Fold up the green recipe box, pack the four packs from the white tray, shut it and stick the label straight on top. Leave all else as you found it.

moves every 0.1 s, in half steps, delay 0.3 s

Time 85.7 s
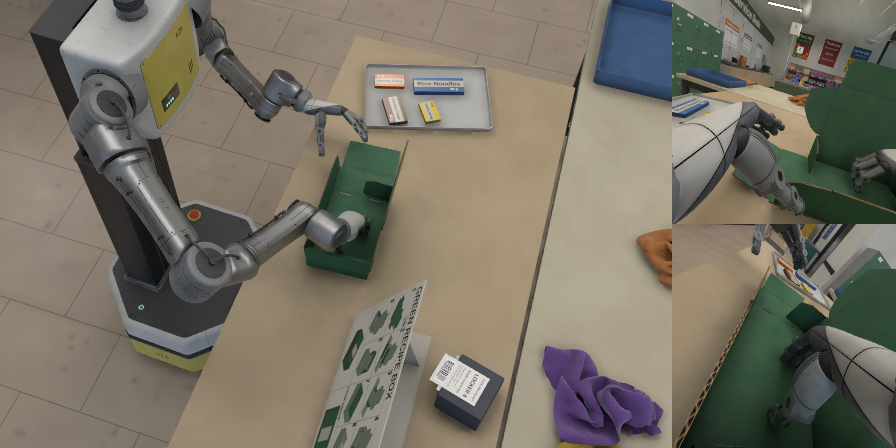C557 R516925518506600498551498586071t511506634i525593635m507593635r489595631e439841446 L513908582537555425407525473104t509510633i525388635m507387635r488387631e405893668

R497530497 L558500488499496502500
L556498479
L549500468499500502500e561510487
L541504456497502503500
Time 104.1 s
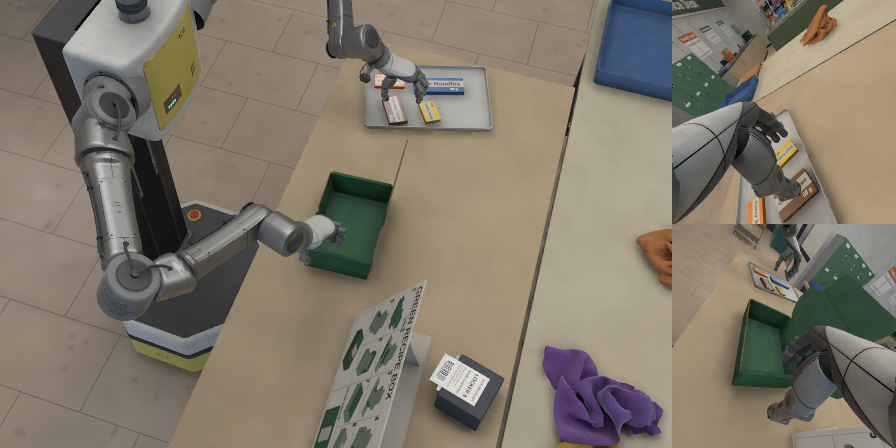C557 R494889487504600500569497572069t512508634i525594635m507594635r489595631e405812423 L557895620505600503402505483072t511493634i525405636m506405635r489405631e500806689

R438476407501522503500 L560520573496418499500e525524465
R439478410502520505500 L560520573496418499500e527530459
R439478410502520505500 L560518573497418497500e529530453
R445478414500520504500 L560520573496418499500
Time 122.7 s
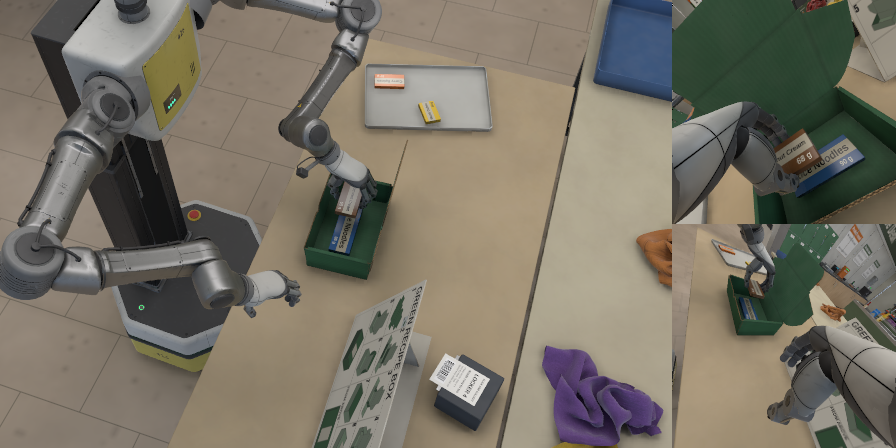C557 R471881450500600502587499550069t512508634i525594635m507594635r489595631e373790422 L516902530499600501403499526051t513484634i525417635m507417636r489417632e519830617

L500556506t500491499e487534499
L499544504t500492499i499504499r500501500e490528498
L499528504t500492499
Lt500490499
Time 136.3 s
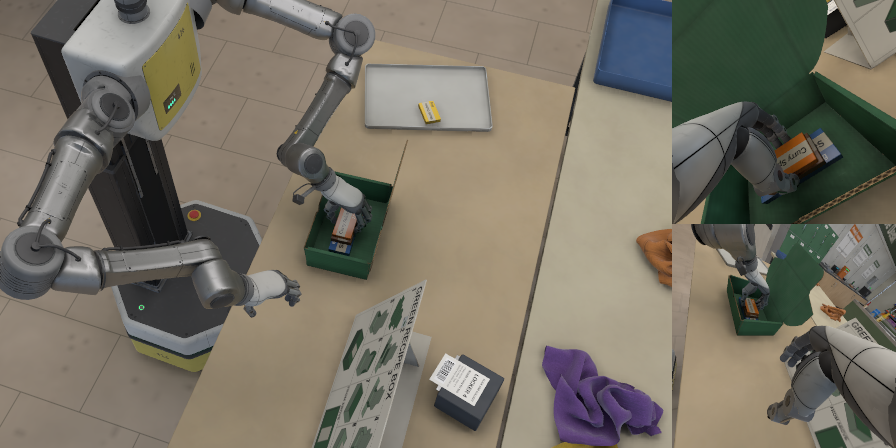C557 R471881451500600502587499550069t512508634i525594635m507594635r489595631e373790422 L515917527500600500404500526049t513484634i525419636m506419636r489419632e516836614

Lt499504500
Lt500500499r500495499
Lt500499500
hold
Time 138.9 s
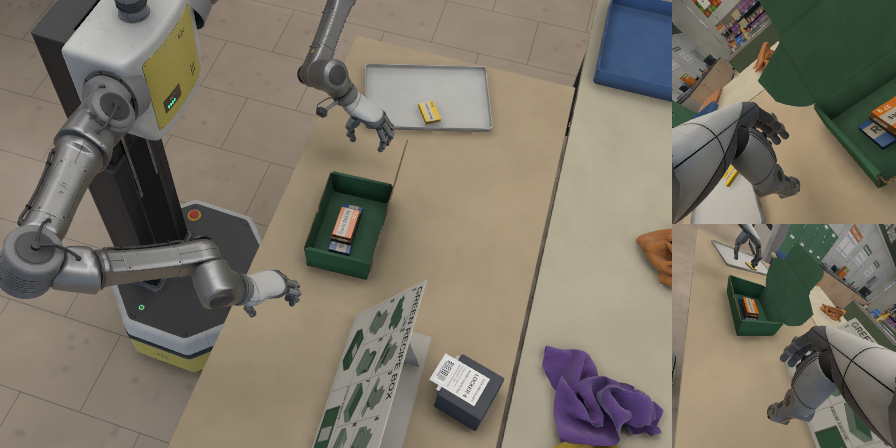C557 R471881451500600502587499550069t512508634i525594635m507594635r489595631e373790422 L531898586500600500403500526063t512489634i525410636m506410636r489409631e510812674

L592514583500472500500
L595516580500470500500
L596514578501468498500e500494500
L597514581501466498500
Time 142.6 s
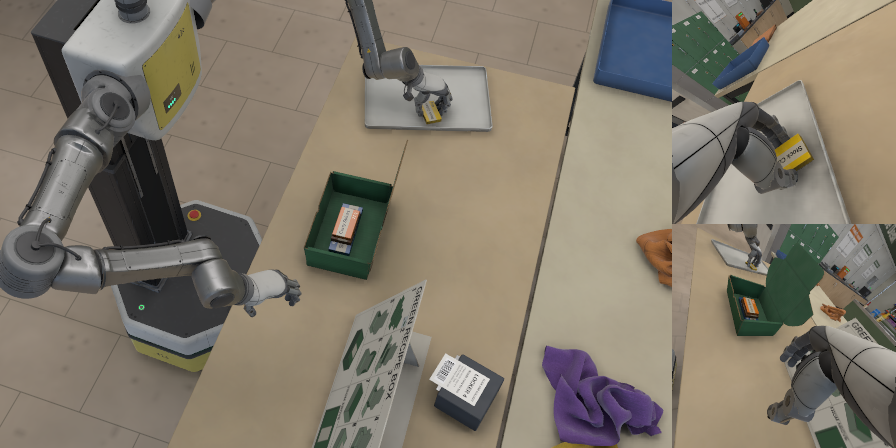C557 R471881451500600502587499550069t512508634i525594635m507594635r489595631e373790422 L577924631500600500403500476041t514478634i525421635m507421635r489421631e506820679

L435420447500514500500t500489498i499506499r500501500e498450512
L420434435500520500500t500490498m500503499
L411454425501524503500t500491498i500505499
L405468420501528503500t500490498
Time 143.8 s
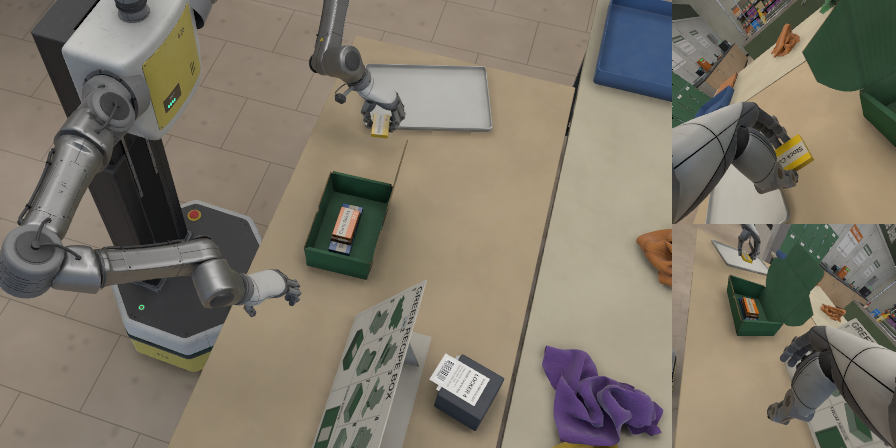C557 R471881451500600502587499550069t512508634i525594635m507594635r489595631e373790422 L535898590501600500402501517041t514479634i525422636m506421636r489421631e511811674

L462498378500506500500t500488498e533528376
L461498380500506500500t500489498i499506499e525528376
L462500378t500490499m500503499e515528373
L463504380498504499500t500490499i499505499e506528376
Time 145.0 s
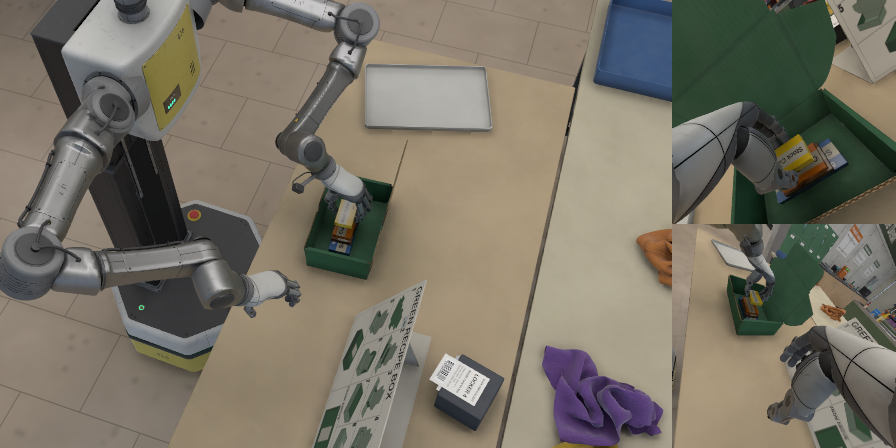C557 R471881450500600502587499550069t512508634i525594635m507594635r489595631e373790422 L515909527500600501403500526042t514480634i525422636m506421635r489421631e518832614

L499502502t500486498
Lt500486498
L499498504t500485498m500505499
Lt500485497
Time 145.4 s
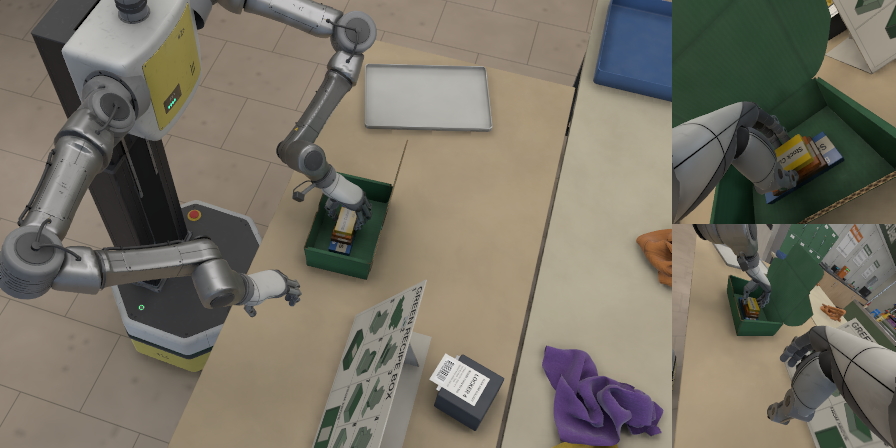C557 R471881451500600502587499550069t512508634i525594635m507594635r489595631e373790422 L515914527500600500403500526042t514479634i525422635m506421635r489421631e517835614

L499498504t500486498i499507499m500504499
L498498506t500487498
Lt500488498i499506499
L499496504t500488498
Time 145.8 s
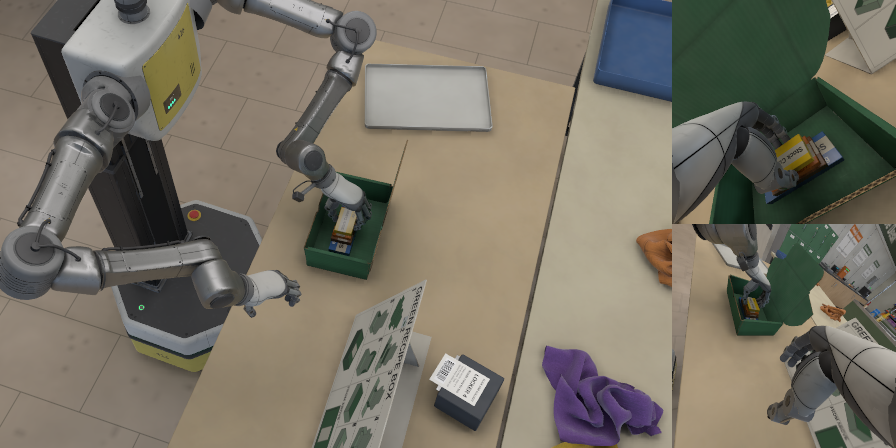C557 R471881451500600502587499550069t512508634i525594635m507594635r489595631e373790422 L515914527500600500403500526042t514479634i525422635m507421635r489421631e517835614

Lt500489498
Lt500489498m500503499
R504496501499500497500t500498500i500502500m500502500r500502500 Lt500492498i500504499r500501500
R529482498496500488500t500497500 Lt500497500i500501500m500501500
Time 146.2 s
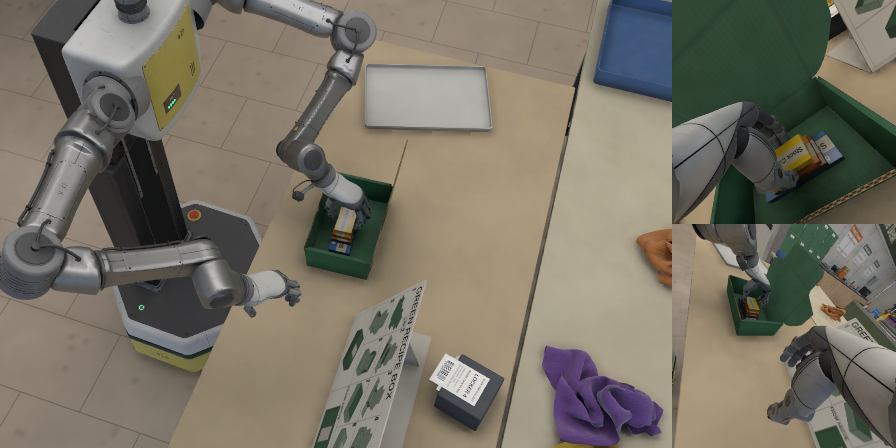C557 R471881451500600502587499550069t512508634i525594635m507594635r489595631e373790422 L515913527500600500403500526042t514479634i525422635m507421635r489421631e517834614

R557468492496498477500i500502500m500502500 Lt500500501i500499500m500499500r500499500
R573460490494498472500 Lt500501500
R577460489493498469500 Li500499500m500499500r500498500
R574460492493496469500 Lt500500499i500499500m500499500
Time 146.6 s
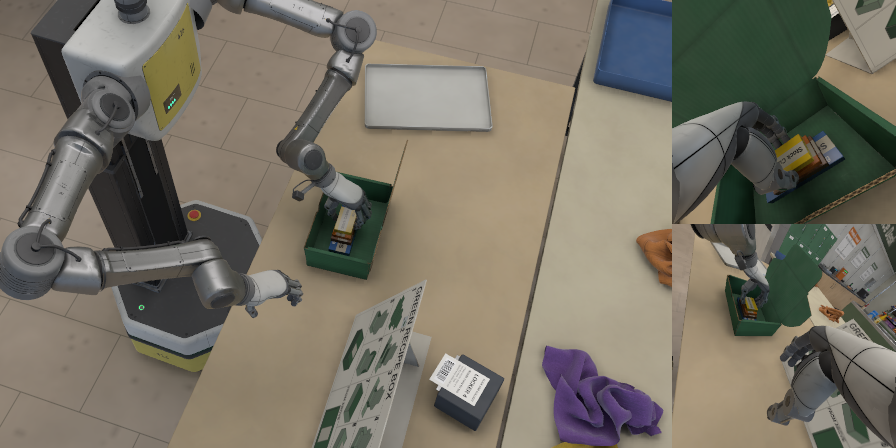C557 R475879450506600500586495550073t511506634i525595635m507595635r489596631e374790422 L515913527500600500403500526043t513481634i525421635m507421636r489421631e517834614

R573458494493496467500 L499496504t500502500i500497500m500497500r500497500
R572456498495494468500 L499488504t499506500i500493500m500493500r500493500
R568452503495492468500 L499478504t499508500i500490500m500490500r500490500
R565448508496490466500 L494452504t498509500i500489500m500489500r500489500e510468497
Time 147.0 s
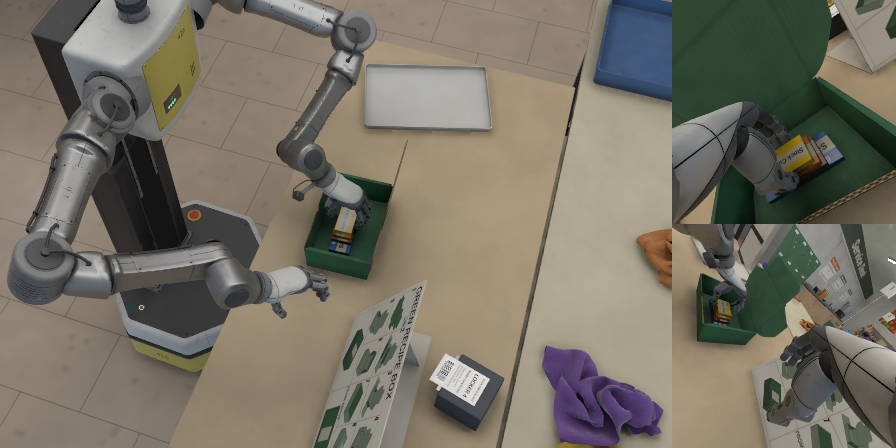C557 R492871447526596496582479553074t511506634i525596635m507596635r489596631e379795421 L515913527500600500403500526046t513482634i525420635m507420636r489419631e517834615

R564446512496490466500 L491428507502502501500t499508500i500490500m500490500r500490500e514452501
R563444516496488466500 L487408516503508499500i500494500m500494500e518438514
R560444521496486466500 L490404532503516497500e520428531
R555442530494482466500 L505420564509534493500
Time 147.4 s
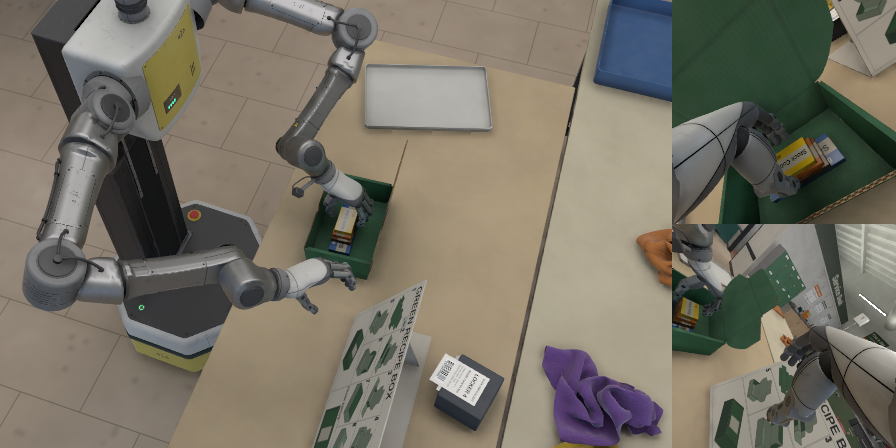C557 R508861448548588497572463558074t511506634i525596635m507596635r489596631e384799420 L515906528501600500403501526066t512490634i525408636m507408636r489408631e519829615

R551442539493480467500 L522444592513552488500
R546444546493476467500 L532460611516564487500e502422634
R539448554493470467500e538486502 L535466619517568485500e488420648
R531456559490464470500e561482509 L536468622517570485500e469418656
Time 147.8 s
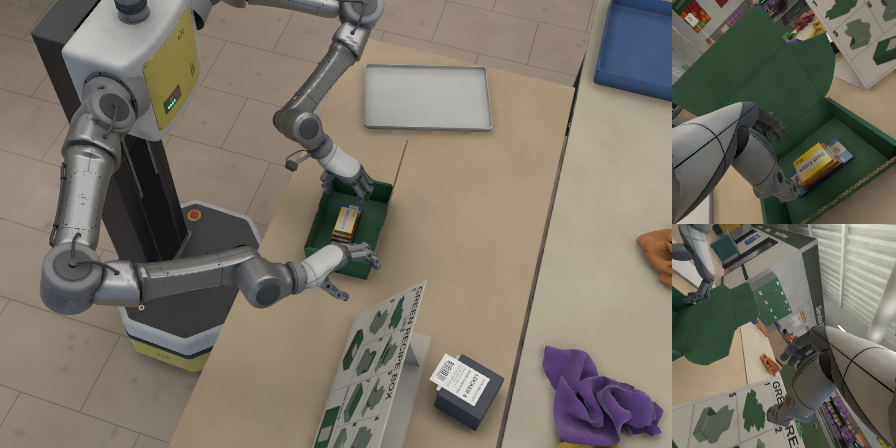C557 R521848452567574501554450567074t511506634i525596635m507596635r489596631e392798421 L514889537505600504410503543074t511494634i525404636m507404636r489403631e523814629

R523470567489460474500e568484512 L535470619517570485500
R515484572485456477500e571484515 L534470606515572484500
R506504573481454484500 L536472585508572484500
R497526568478456491500 L535474544500572483500
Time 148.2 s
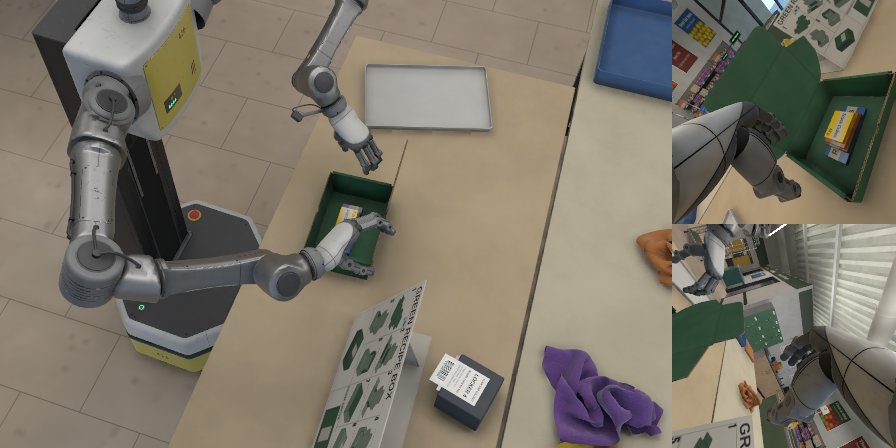C557 R530838463580558513526446580074t511506634i525596635m507596635r489596631e403794422 L523882561520598509441504581074t511494634i525404636m507404636r489403631e517797660

R493544562475458499500 L536476507492574482500
R488562547474460507500 L535480481488574482500
R484572535472464513500 L536480473484574481500
R482578523469470518500 L537480471483576483500
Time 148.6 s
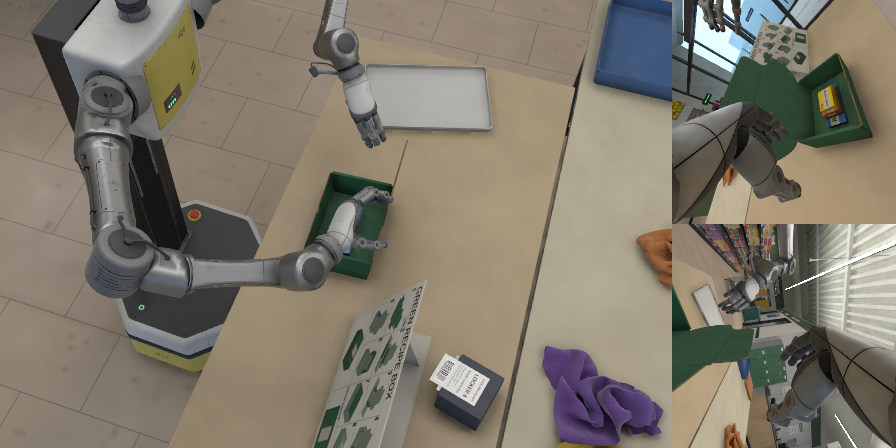C557 R530840479579553531494457590074t511506634i525596635m507596635r489596631e416791426 L530876573535593499490505599074t511494634i525404636m507404636r489403631e508788677

R483580515469476520500e567484532 L537480471483576483500
R484580509470480523500e567480537 L539480472484574481500
R483576504472482523500e563486537 L536482473486570482500
R489548500481488516500 L524488483491546490500
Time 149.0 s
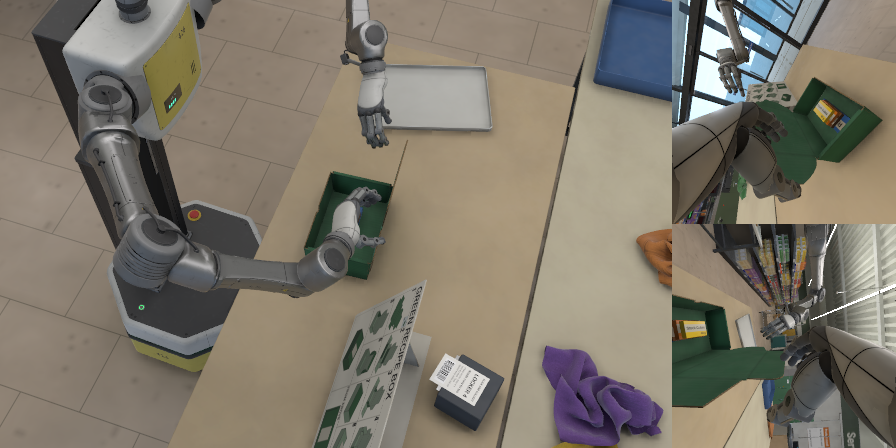C557 R527856486565566536474475593074t511506634i525596635m507596635r489596631e428789431 L538872567539586468544513589074t511494634i525404636m507404636r489403631e509789675

R494516500 L507496492
R494498500497500501500
hold
hold
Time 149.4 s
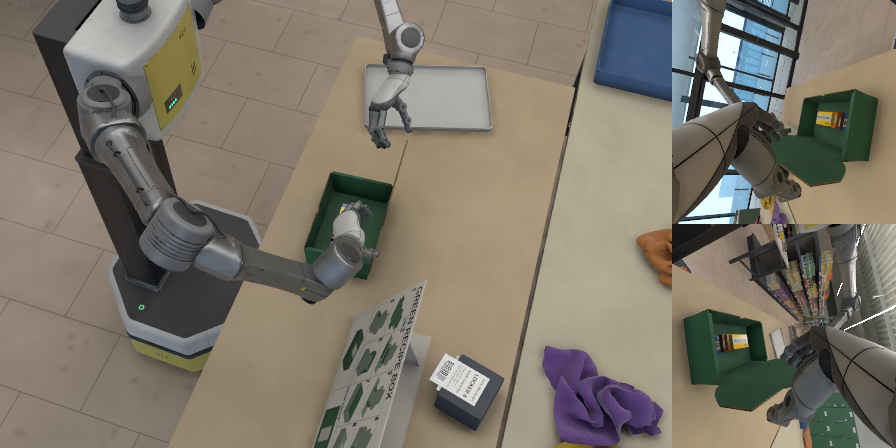C557 R525870486553579531466486593074t511506634i525596635m507596635r489596631e436787436 L545869561530579447576514563074t511494634i525404636m507404636r489403631e513791669

hold
hold
L501500498
L499500497
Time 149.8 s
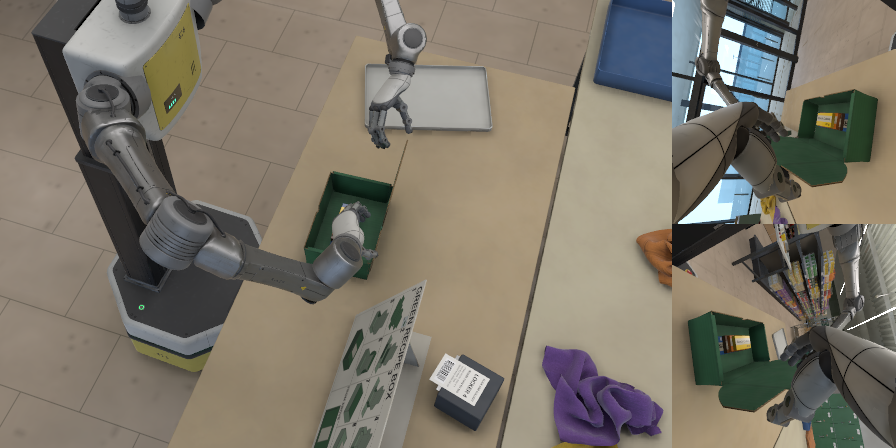C557 R524869486553579530467486593074t511506634i525596635m507596635r489596631e436786436 L544869561530579447576514563074t511494634i525404636m507404636r489403631e513791669

hold
R497498501
hold
hold
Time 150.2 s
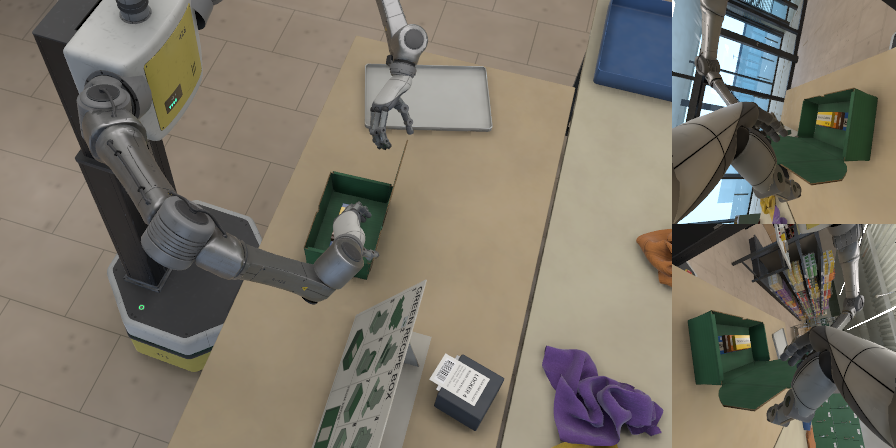C557 R524869486553579530467486593074t511506634i525596635m507596635r489596631e436786436 L544869561530579447576514563074t511494634i525404636m507404636r489403631e513792668

R512520509 L506520485
R523540518 L513540473
R531552521 L516550465
R529548520500504500500 L515546467499498497500
R514532518501514498500 L503532475499488497500
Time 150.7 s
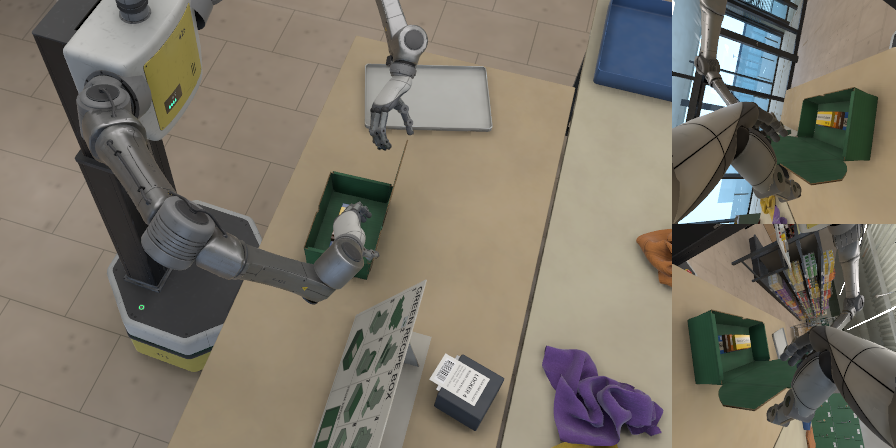C557 R526872487553579531467486593074t511506634i525596635m507596635r489596631e439790437 L545872559530579447576514563074t511494634i525404636m507404636r489403631e515795665

R498512516499524497500 L491514486498476499500
R485498511499534497500 L481498493498468499500
R480494512500538500500 L477494499501462498500
R482496512500540500500t500501500 L479494498501460498500
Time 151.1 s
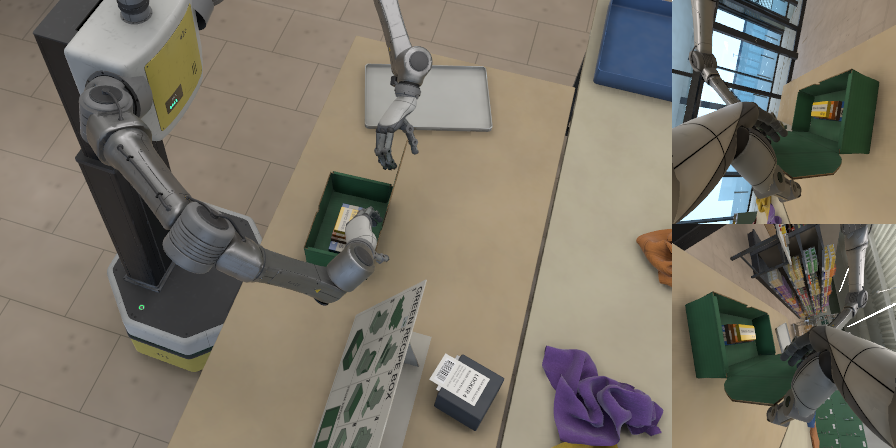C557 R532881491554579528472486595074t511505634i525596635m507596635r489597631e441796438 L548881553533579448573514567074t511494634i525404636m507404636r489403631e517802662

R486496514501540498500t500502500r498499500 L480494496498460499500
R488496515501540498500 L479494494498460499500t500498500
R488496519501540498500 L478494491498460499500
R489496523501538498500 L477494487498460499500r499501500
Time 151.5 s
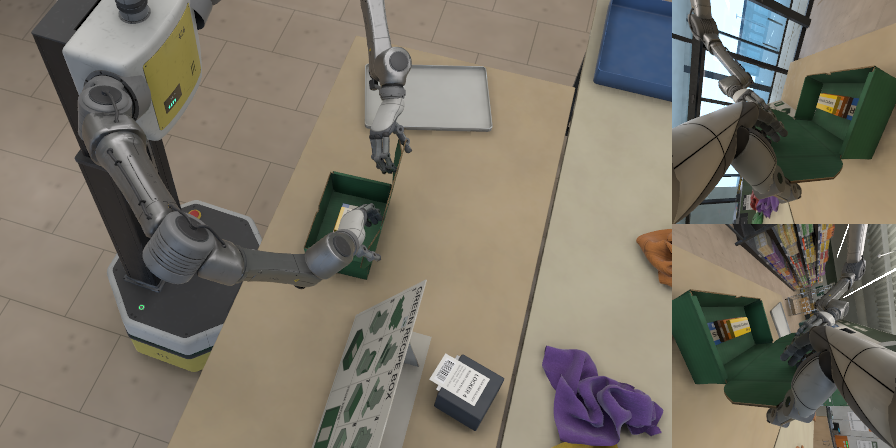C557 R528881493560580511498487599075t511505634i525596635m507596635r490597631e432798432 L545880552545579459553513584076t511495634i525404636m507404636r490403631e514806668

R488494525501536498500r497499501 L476494484498462499500t500498500
R487494527501528498500 L473494481501472498500r498500500
R488494532501516498500t500502500r498501500 L470494478501484498500
R486496535501502498500r499502500 L469494479499498497500r499499500
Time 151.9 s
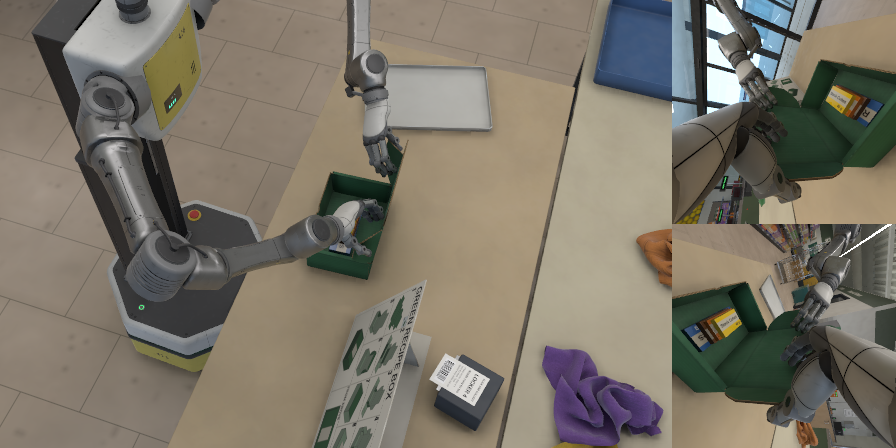C557 R526880496560580495525487596074t511505634i525596635m507596635r489596631e425809428 L541880550554579473527514595075t511495634i525404636m507404636r490404631e513814669

R486496535501490498500r500502500 L469496481498508499500r501499500
R489496523r501501500 L478496489500510500500
R494498510500496500500 Lt500498500
R497498503500498500500r501500500
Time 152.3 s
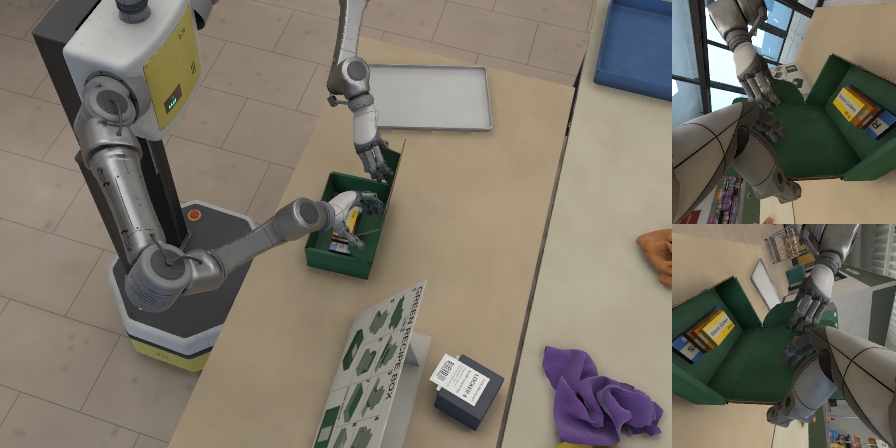C557 R524880502560579490533486593074t511505634i525596635m507596635r487596632e424814429 L536879546557579477520514597075t511495634i525404636m507404636r488404631e514817665

Lt501496501
Rt501503500
R498498499t500502500i500499500m500499500r500499500 L499498504t500497500i500501500m500501500r500501500
R492498482t500506500i500498500r500495500 L503498520t500495500r500504500
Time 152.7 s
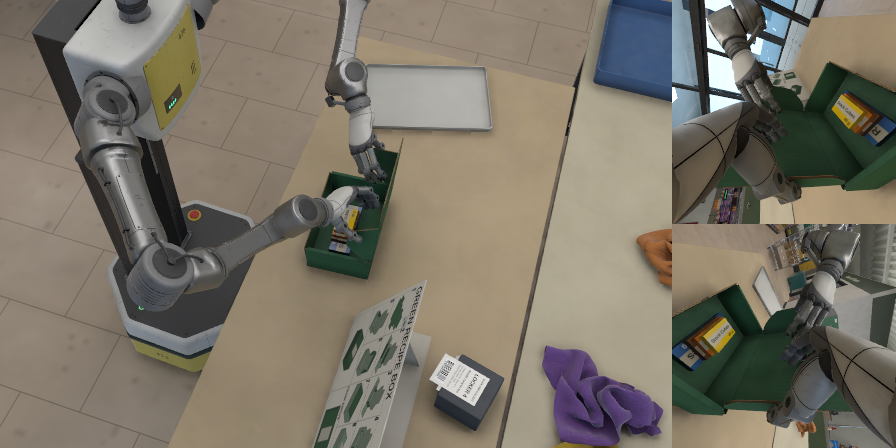C557 R523879504561579493530486595075t511505634i525596635m507596635r488597632e424814429 L535879545556579475523514596076t511496634i525404636m507404636r489403631e514816665

R486496464t501511500i500495500m500497500r500494500 L506496539t500489500i499505500m500503500r500505500
R478488462t500502500i500499500m500499500r501500500 L500486545t501481499i499510500m500505499r500504500
R471476469i500501500r500503500 L490476541t500502500i500500499m500500499r500498500
R463460484t499495500m500501500 L477460532t499508500i501496500m500498500
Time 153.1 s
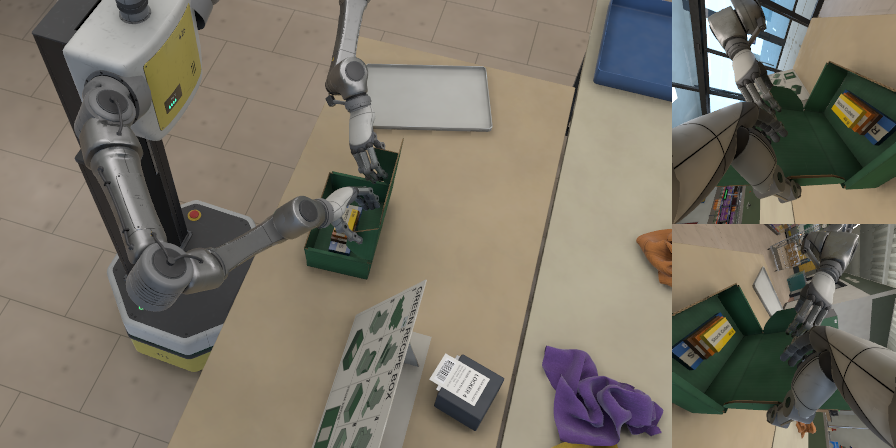C557 R523879501561579493529486595072t511507634i525594635m507595635r488594632e422812428 L535879548556579475523514596072t511493634i525405636m507405636r489406631e513815669

R461448496502502501500 L467450524499498504500t498513500
R472450495513504505500 L470456516493496512500t499507499
R492462486529508509500 L484470513484494524500t500501500
R518480475547512516500t500501500 L505490510475492542500
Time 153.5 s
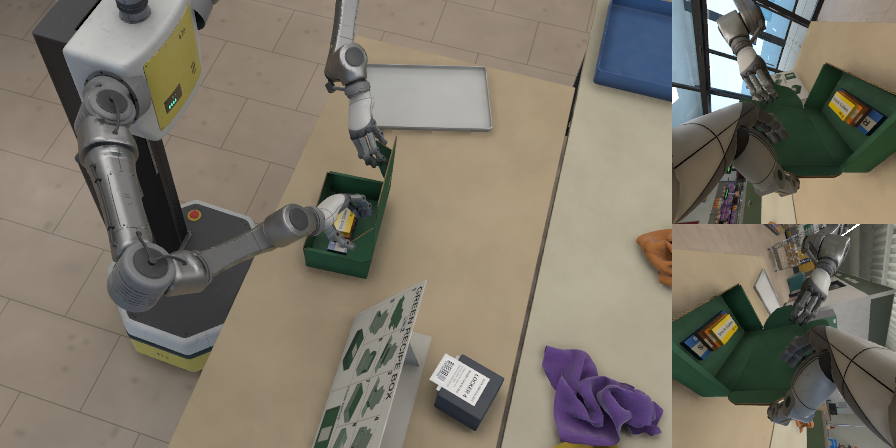C557 R517873496561579493529486595071t511507634i525594635m507594635r488595632e414805425 L533873556556579475523514596069t512491634i525406635m507405635r489405631e509809676

R537494465561514520500 L520506508466488555500t500498500
R545498457567514522500 L532512510462486560500
R540500453568514524500 L535512516461486562500t500499500
R532502452568512529500 L539510522461488562500
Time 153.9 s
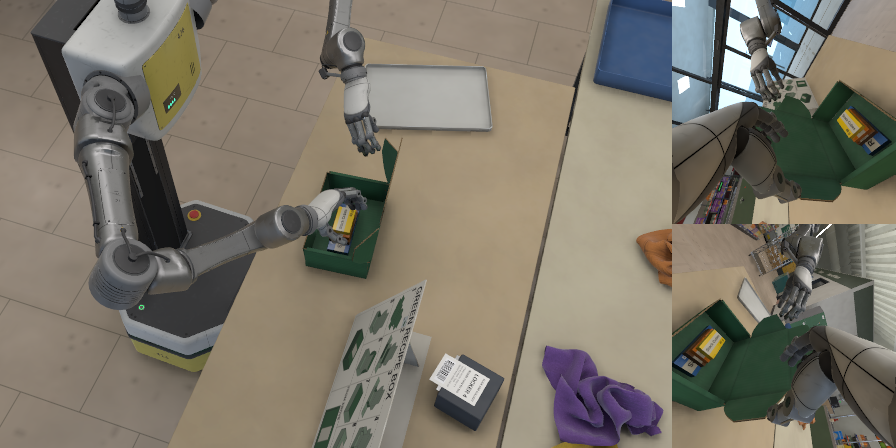C557 R516867493554584510538466586072t511507634i525594635m507595635r488595632e411803424 L530869558539586466513531594073t511494634i525405636m507405635r489405631e505812683

R523508451567510531500 L543510527461486562500
R516514448567506532500 L546512535461486562500
R510524448566504534500 L550516543459488561500
R501532447563502535500 L552520553457488561500
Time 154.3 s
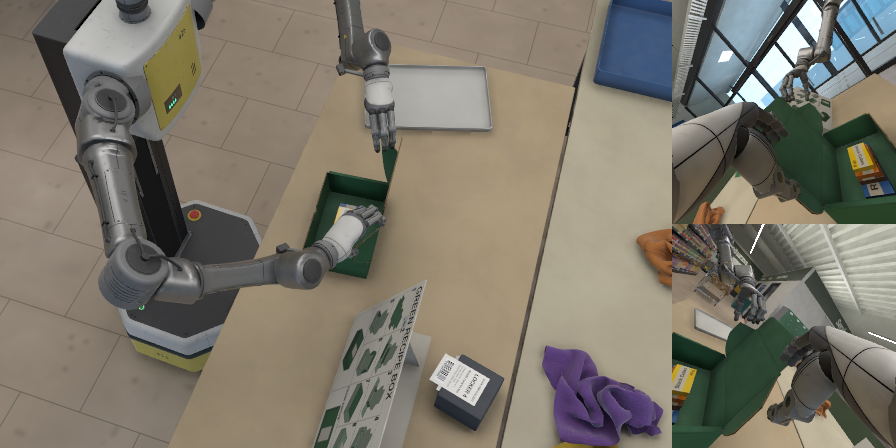C557 R524867485540579547554439558071t512507634i525594635m507595635r488595632e418804426 L536871560504583445485555582072t511493634i525405636m507405635r489405631e500822687

R494538450561500537500 L549524556460488558500
R495538470550500530500 L540526541467490547500
R504536495536500523500e538554528 L529524513475492535500
R518530524519500512500e542540529 L518522477486496520500
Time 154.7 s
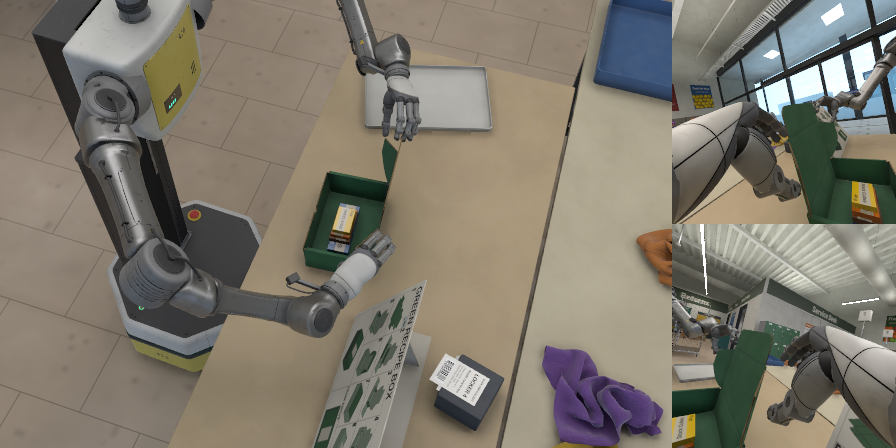C557 R525871474524557578571435526071t512507634i525594635m507595635r488595632e426813429 L546873569478559422452563561072t511493634i525405636m507405635r489405631e498829687

R526524542507500505500 L507520454
R519514533 L502512462
R506502513500500500500 L499502485
R497496503
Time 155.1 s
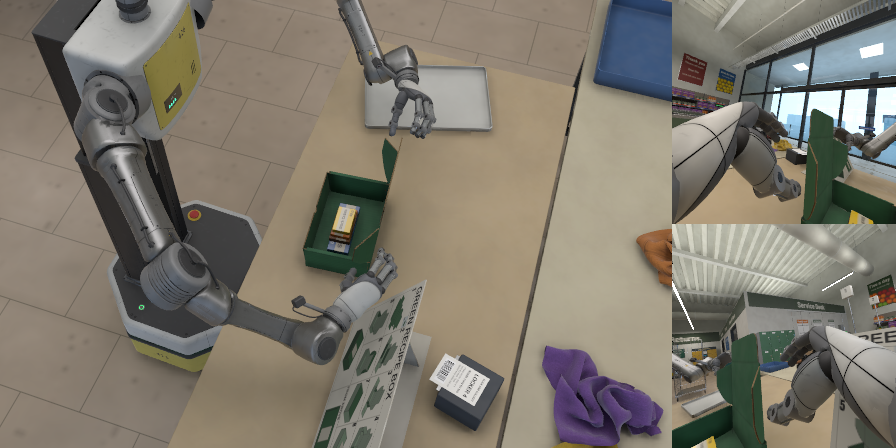C557 R527877475517541590580441512071t512507634i525594635m507595635r488595632e433822434 L552877569470540413436559550072t511493634i525405636m507405635r489405631e500836681

hold
hold
hold
hold
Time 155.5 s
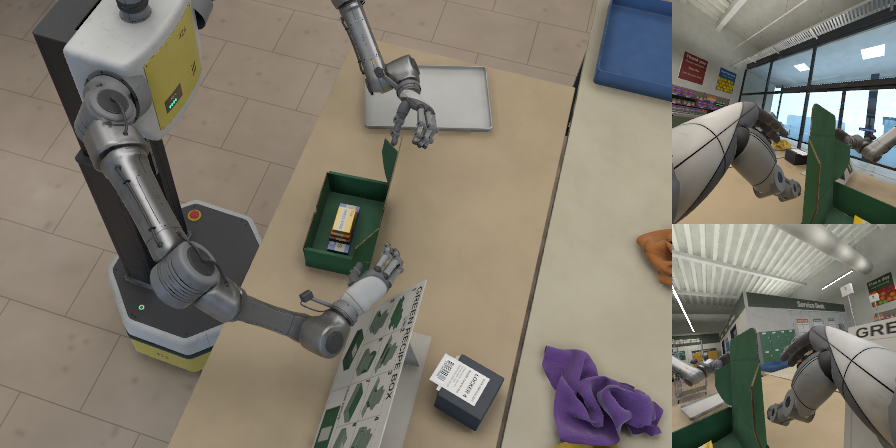C557 R529878478517540590580441512071t512507634i525594635m507595635r488595632e434822435 L552878565470540414436559550072t511493634i525405636m507405635r489405631e500837680

R496498500 L496498500
hold
hold
hold
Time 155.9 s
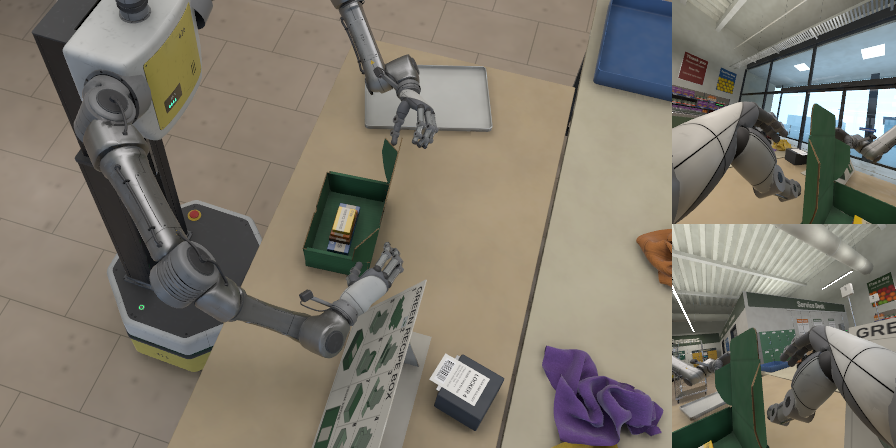C557 R529878478517540590580441512071t512507634i525594635m507595635r488595632e434822435 L552878565470541414436559550072t511493634i525405636m507405635r489405631e500837680

hold
R500498517 L491496486
R502498533499498497500 L482496469499498497500
R503498542 L478498463
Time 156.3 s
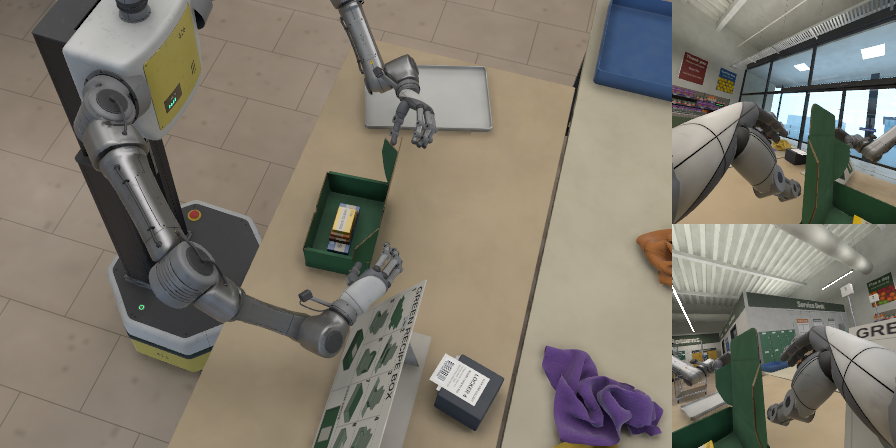C557 R529878478517541590580441512071t512507634i525594635m507595635r488595632e433822435 L552878565470541414436559550072t511493634i525405636m507405635r489405631e500837680

R503496542 L478498463
R504496540499500497500 L479498466499498497500
R502498539498498495500 L478498468498498493500
R498498538497498490500 L479496470499500491500
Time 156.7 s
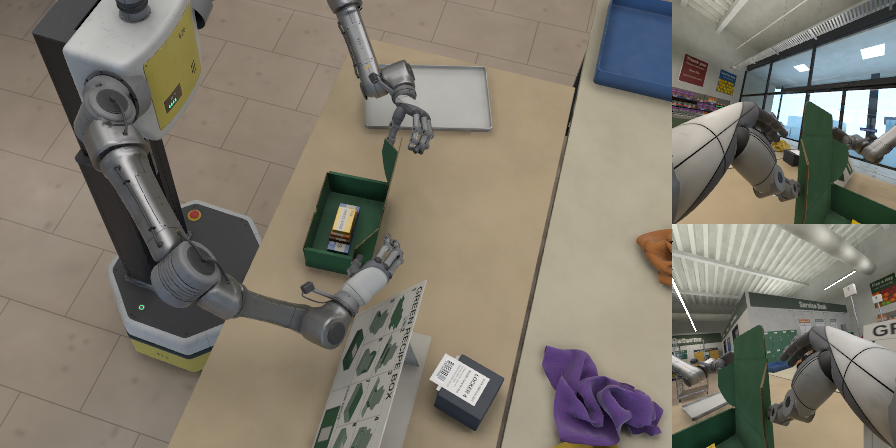C557 R530878485516541590579440513071t512507634i525594635m507595635r488595632e434823435 L549878559471541413436560549072t511493634i525405636m507405635r489405631e500841678

R495496535498498489500 L479496472498500489500
R488498530498498484500e506510507 L476498478495502485500
R482500525497496480500 L472500485493504480500
R473502520496492473500 L467502496489508474500t500498500
